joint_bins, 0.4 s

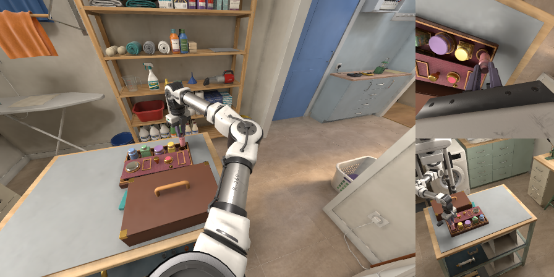R joints 41 101 -87 73 -80 96 2, 848 -37 138, 0 0 -100, 52 -86 0, 18. Torso joints 614. Base. Camera 253 -22 568, 76 -20 -62, -26 -97 0

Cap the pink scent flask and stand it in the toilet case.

129 125 127 132 127 125 129 19 128 128 128 128
